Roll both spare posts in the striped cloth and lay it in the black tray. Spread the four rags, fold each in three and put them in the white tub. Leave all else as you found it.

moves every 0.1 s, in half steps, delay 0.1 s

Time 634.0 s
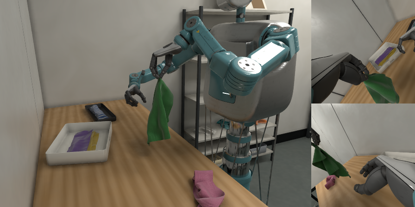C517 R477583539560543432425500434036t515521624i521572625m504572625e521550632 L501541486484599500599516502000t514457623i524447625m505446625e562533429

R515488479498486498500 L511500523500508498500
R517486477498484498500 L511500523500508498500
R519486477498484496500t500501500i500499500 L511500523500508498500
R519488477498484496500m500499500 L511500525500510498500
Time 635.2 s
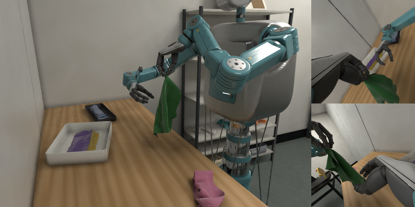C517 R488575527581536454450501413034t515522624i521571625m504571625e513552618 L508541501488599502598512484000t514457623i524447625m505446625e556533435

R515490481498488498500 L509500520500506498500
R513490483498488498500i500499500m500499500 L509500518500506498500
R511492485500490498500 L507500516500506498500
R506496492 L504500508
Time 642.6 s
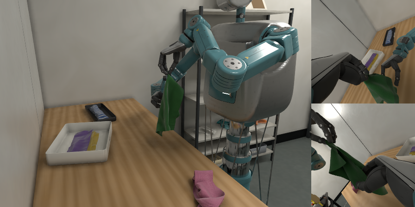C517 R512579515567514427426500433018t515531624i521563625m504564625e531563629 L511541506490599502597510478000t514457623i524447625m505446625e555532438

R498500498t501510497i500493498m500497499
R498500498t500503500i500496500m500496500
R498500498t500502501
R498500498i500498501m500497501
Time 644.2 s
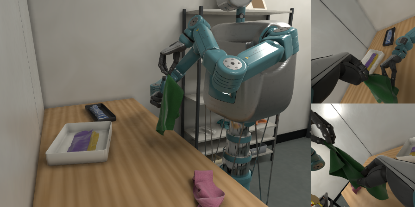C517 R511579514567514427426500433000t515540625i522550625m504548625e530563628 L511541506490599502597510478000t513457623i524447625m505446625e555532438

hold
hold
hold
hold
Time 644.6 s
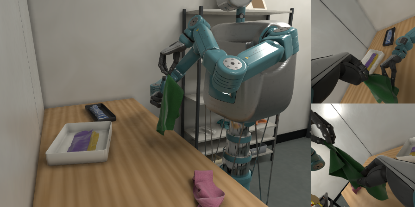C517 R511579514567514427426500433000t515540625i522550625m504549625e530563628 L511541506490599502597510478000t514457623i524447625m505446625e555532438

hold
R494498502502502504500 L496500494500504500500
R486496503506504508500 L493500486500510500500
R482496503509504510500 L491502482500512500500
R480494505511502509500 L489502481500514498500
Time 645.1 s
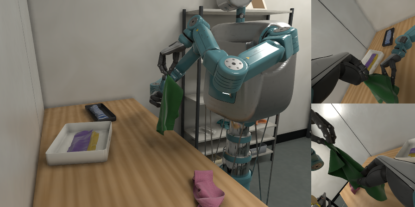C517 R510579514566516426425500433000t515540625i522550625m504549625e529561628 L510541505490599502597510476000t513457623i524447625m505446625e556533437

R478492505511504511500 L489502481500516498500
R478492505511504511500 L489502479500516498500
R478490505513504511500e470458510 L487504479498516498500
R476488505513504513500e466452510 L487504479498518498500
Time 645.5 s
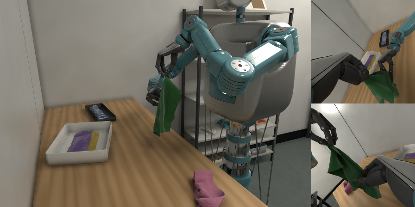C517 R505578515562528426424499436000t515540625i522550625m504549625e525556630 L508541501492600503593509465000t513457623i524447625m505446625e559534433

R474486503513506513500e468452508 L487504477500518500500
R476486503513506513500 L487506477500520500500
R476484501515506515500 L487506477500520498500
R476484501515504515500 L487506477500522498500
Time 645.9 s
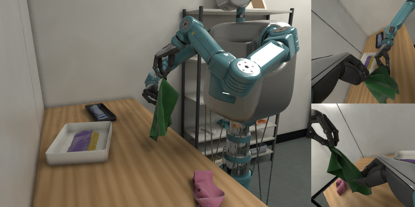C517 R500575516556540427421498438000t515540625i522550625m504548625e518546632 L505542496493600504588508452000t513457623i524447625m505446625e562534429

R476480499515502515500 L487506477498524498500
R476480499517502517500 L487506477498526498500
R478476497519502519500 L487508477498526498500
R478474497519502519500 L487510477498526498500
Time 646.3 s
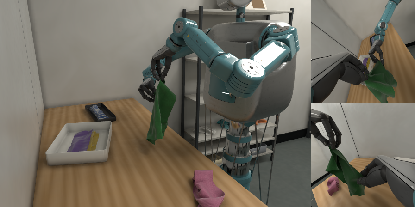C517 R494572516549554431420495440000t515540625i522550625m504548625e512536632 L502544491495600504578506438000t513457623i524447625m505446625e564534427

R478474497517504519500 L489510479498526498500
R478472497517504519500 L489510479498528500500
R480470497517502517500 L489510479498528500500
R480468497517502517500 L489510479496526498500
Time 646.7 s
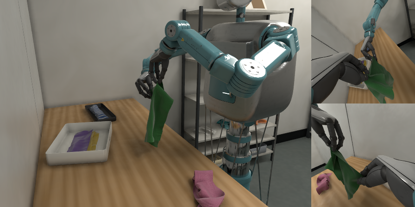C517 R490568516540567437420492440000t515540625i522549625m504548625e509532630 L500546487497600503567505426000t513457623i524447625m505446625e564534427

R482468495517502517500 L489510481496524498500
R482466495515502517500 L489512483498524498500
R484468495515502515500 L491512482498522498500
R484468497515502515500 L491512482498522498500
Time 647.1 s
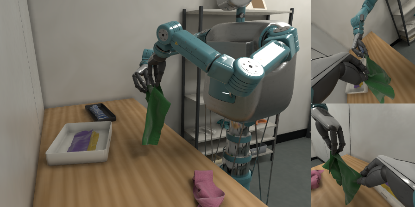C517 R485561515529579447420489441000t515541625i522549625m504548625e506528627 L497548483498600502550502413000t513457623i524447625m505445625e563533428

R486470497513502513500 L493512484498522498500
R488472497513502513500e485476483 L493510486498520500500
R488474497511500511500 L493510484496516500500
R488474497511500511500 L495510486496514498500
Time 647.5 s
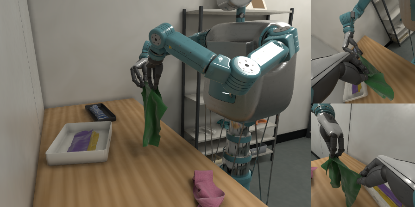C517 R482555514520587454421487441000t515541625i522550625m504548625e503524623 L496551480499600501536502407000t513457623i524447625m505445625e561532430

L497506490498510498500
R494494504
L502502494
hold
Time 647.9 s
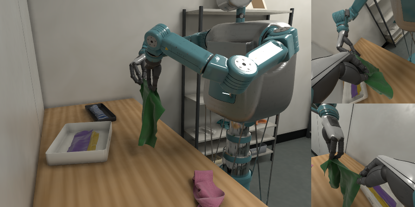C517 R481552513515590459421486440000t515541625i522550626m504548625e501522621 L495551479499600501529501404000t514457623i524446625m505445625e559532431

hold
hold
hold
hold
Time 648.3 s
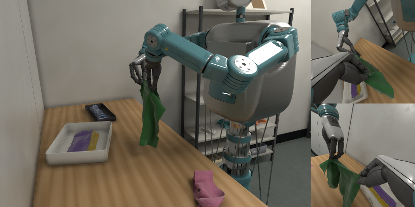C517 R481552513515590459421486440000t515541625i522550626m504548625e501522621 L495551479499600501529501404000t514457623i524446625m505445625e559532431

hold
hold
hold
hold
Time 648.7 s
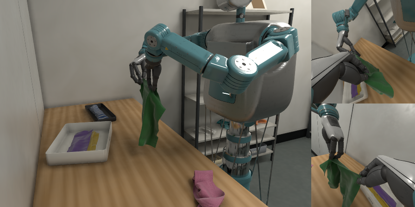C517 R481552513515590459421486440000t515541625i522550626m504548625e501522621 L495551479499600501529501404000t514457623i524446625m505445625e559532431

hold
hold
hold
hold
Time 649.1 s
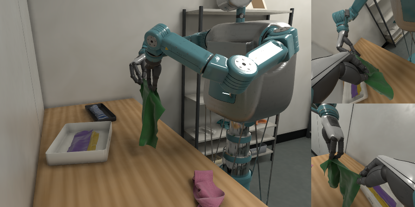C517 R481552513515590459421486440000t515541625i522550626m504548625e501522621 L495551479499600501529501404000t514457623i524446625m505445625e559532431

hold
hold
hold
hold
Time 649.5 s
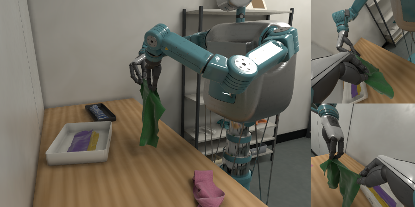C517 R481552513515590459421486440000t515541625i522550626m504548625e501522621 L495551479499600501529501404000t514457623i524446625m505445625e559532431

hold
hold
hold
hold
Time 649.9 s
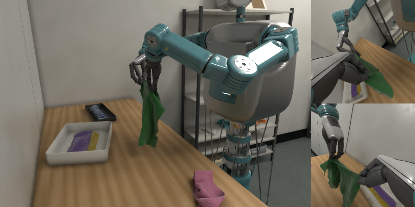C517 R481552513515590459421486440000t515541625i522550626m504548625e501522621 L495551479499600501529501404000t514457623i524446625m505445625e559532431

hold
hold
hold
hold
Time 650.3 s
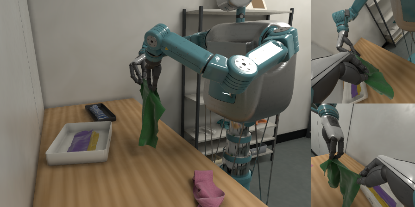C517 R481552513515590459421486440000t515541625i522550626m504548625e501522621 L495551479499600501529501404000t514457623i524446625m505445625e559532431

hold
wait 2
R500496502502500502500 L502508494500494494500
R504494500504498502500 L504512494503488488500
R508492498506496504500 L504514496505484486500
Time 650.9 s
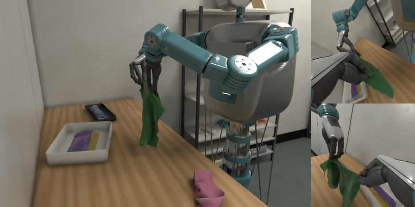C517 R481552513515590459421486440000t515541625i522550626m504548625e501522620 L495551479500600501529501404000t514457623i524446625m505445625e559532431

R508494498506494504500 L504514496507484484500
R510492497506494504500 L504516496509482483500
R512490497508494504500 L504516498509482482500
R514488495508494506500 L504516500509480480500
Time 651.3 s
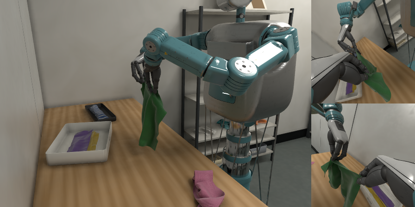C517 R483550513514592464424487437000t515541625i522550626m504548625e500520618 L496554479511599508540503408000t514457623i524447625m505445625e560534431

R514490495508494506500 L504518500511480479500
R516490497508494506500 L506518502511478479500
R518488497508492506500 L506518502511478479500
R518488497508492506500 L506518502511478477500
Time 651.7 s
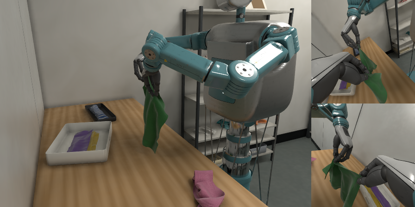C517 R485548512511595470427488433000t515541625i522550626m504548625e499518615 L497557479523596518553503415000t514457623i524447625m505445625e561536432

R518488497510492505500 L506518502511478477500
R520488497510494505500 L506516504513476479500
R520486497510492507500 L508516504517476481500e519518489
R520486497511492509500 L508516506519476483500
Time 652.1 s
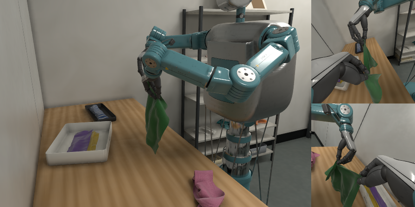C517 R488546511508597477430489429000t515541625i522550626m504548625e497515612 L498560480532590528564501423000t513457623i524447625m505445625e562540432

R522486497511492509500 L508516508519476485500
R522486499511492509500 L509516510519474487500
R522486501511492509500 L509516512519476487500
R524486501509492510500 L507516514519476487500
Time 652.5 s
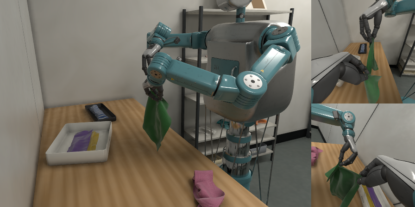C517 R493543511502599485435490424000t515541625i522550626m504548625e496512608 L500563483536580548578503437000t513457623i524447625m505445625e568545429

R522486503509492510500 L507514516519478487500
R522486503509492510500 L507514518519478487500
R522486501509492510500 L507512518517480487500
R520488501508494508500 L507512516515480489500
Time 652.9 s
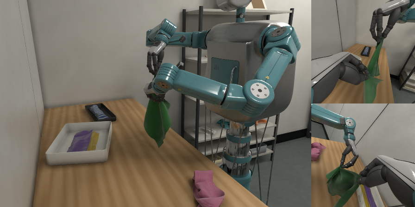C517 R498541512496600492440491420000t515541625i522550626m504548625e495509605 L502565487534569564587503451000t513457623i524447625m505445625e573551429

R518488503508494508500 L507512516515482489500
R518488503508494508500 L507512516514484491500
R516490501506494506500 L507510514512486491500t505479490
R510494501 Lt504486494i497510496m500506497
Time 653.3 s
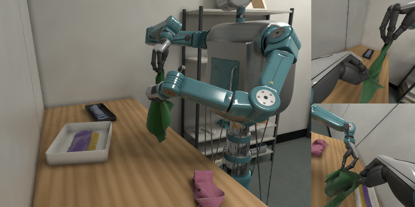C517 R501539512490599497445492417000t515541625i522550626m504548625e495505602 L503566491530559575593501462000t513457623i524448625m505445625e579556429

L500504502502496498500t503499499i497501499m499500499
R500494502 Lt502508501i498494501m499497500
Re502490502 L500502500t503509502i499492501m499497500
Lt504509501i499493500
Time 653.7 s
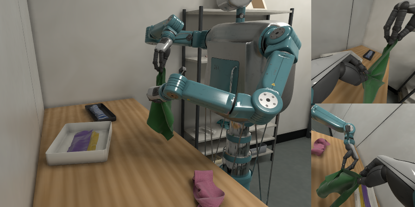C517 R503538512489599499446493416000t515541625i522550626m504548625e495504601 L503567492528556578594500466000t512458623i522447625m504443625e580558429

Lt501504500i499497500
Lt500501500
Lt499502500i500498500m500497499
Lt500504500i500496500m500495499
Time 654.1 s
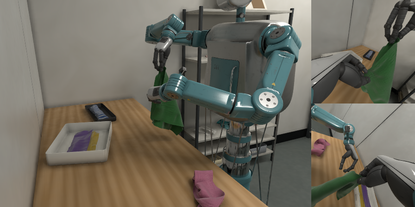C517 R503538512489599499446493416000t515541625i522550625m504548625e495503602 L503567492528556578594500466011t516466624i521440625m504440626e580557429

Lt500504500m500496500
hold
Lt500503500i500497500m500498500
Lt500506500i500494500m500495500
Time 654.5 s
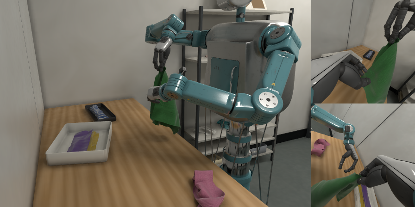C517 R503538512489599499446493416000t515541625i522550625m504548625e495503602 L503567492528556578594500466019t515470624i521436625m504436625e580557429

Lt500505500
hold
hold
hold
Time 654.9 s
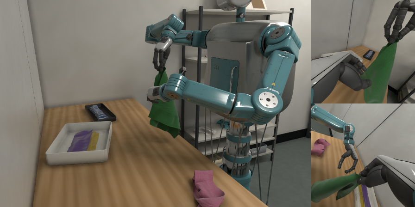C517 R503538512489599499446493416000t515541625i522550625m504548625e495503602 L503567492528556578594500466029t515475624i521431625m504431625e580557429

L500498498t500501500m500499500
L493492488
L489484477t500503500i500498500m500498500
L486480467t500502500
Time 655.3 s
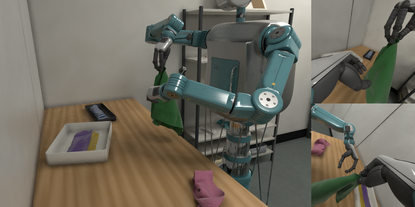C517 R503538512489599499446493416000t515541625i522550625m504548625e495503602 L503566491528556578594500466030t515476624i521430625m504431625e580557429

L486482463t500503500i500498500m500498500
L490488460502498500500
L494494460504496500500
L500504458506494498500
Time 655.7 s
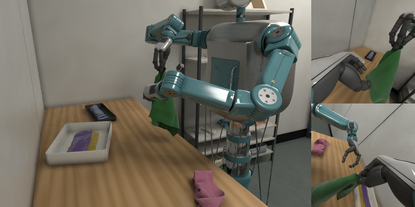C517 R503538512489599499446493416000t515541625i522550625m504548625e495503602 L500563484528556578594500466035t515478624i521428625m504428625e578554428

L502514458508494498500
L504520458510492497500
L506526460510492497500
L508534460508492496500
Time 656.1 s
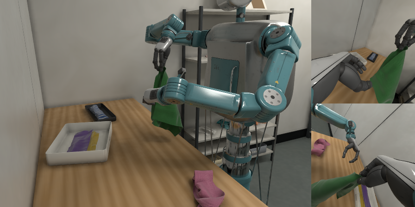C517 R503538512489599499446493416000t515541625i522550625m504548625e495503602 L500565475525551582596501471036t515479624i521428625m504428625e581555426

L510538463508492498500
L510538467508492498500
L509534474506494498500
L505522484
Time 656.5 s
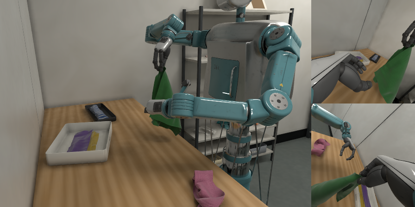C517 R503538512489599499446493416000t515541625i522550625m504548625e495503602 L502572467521545587597500477036t515479624i521428625m504428625e586558426

hold
hold
hold
hold
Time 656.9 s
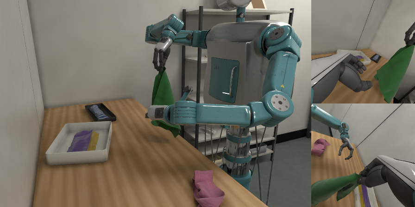C517 R503538512489599499446493416000t515541625i522550625m504548625e495503602 L502575465520544588598500478036t515479624i521428625m504428625e587558427

hold
hold
hold
hold
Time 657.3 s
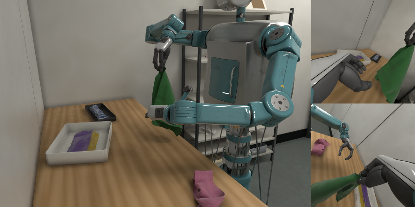C517 R503538512489599499446493416000t515541625i522550625m504548625e495503602 L502575465520544587597500478036t515479624i521428625m504428625e587558427

hold
hold
hold
hold
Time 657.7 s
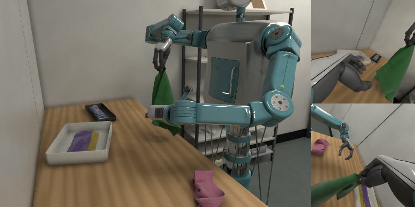C517 R503538512489599499446493416000t515541625i522550625m504548625e495503602 L502575465520544587597500478036t515479624i521428625m504428625e587558426

hold
hold
hold
hold
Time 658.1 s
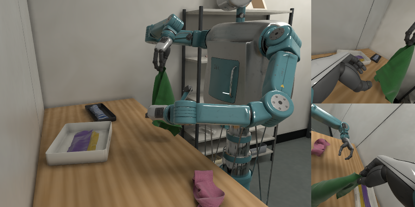C517 R503538512489599499446493416000t515541625i522550625m504548625e495503602 L502575465520544587597500478036t515479624i521428625m504428625e587558427

hold
hold
hold
hold
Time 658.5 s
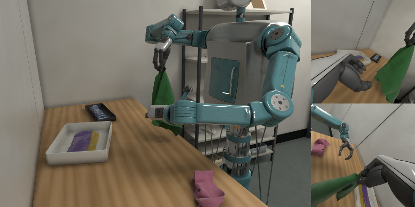C517 R503538512489599499446493416000t515541625i522550625m504548625e495503602 L502575465520544587597500478036t515479624i521428625m504428625e587558427

hold
hold
hold
hold
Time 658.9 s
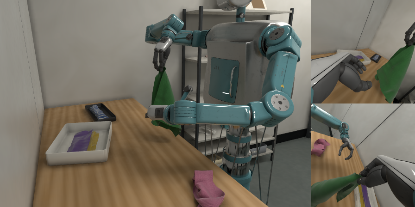C517 R503538512489599499446493416000t515541625i522550625m504548625e495503602 L502575465520544587597500478036t515479624i521428625m504428625e587558427

hold
hold
hold
hold
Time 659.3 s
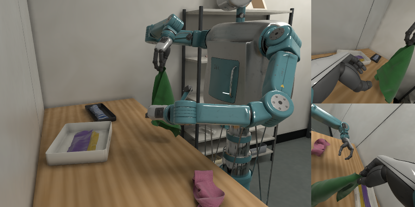C517 R503538512489599499446493416000t515541625i522550625m504548625e495503602 L502575465520544587597500478036t515479624i521428625m504428625e587558427

hold
hold
hold
hold
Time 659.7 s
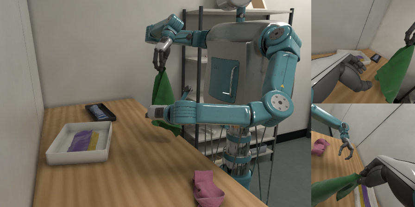C517 R503538512489599499446493416000t515541625i522550625m504548625e495503602 L502575465520544587597500478036t515479624i521428625m504428625e587558427

hold
hold
hold
hold
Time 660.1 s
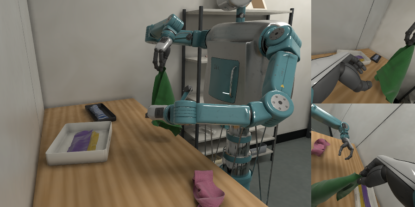C517 R503538512489599499446493416000t515541625i522550625m504548625e495503602 L502575465520544587597500478036t515479624i521428625m504428625e587558427

hold
hold
hold
hold
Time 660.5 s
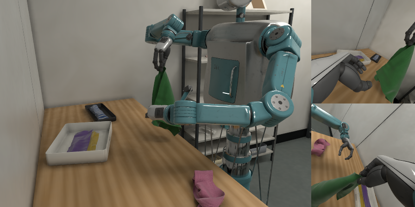C517 R503538512489599499446493416000t515541625i522550625m504548625e495503602 L502575465520544587597500478036t515479624i521428625m504428625e587558427

hold
R500500498500492500500 L500502502
R498500498502484500500 L500504502
R496500498502480500500 L500504504
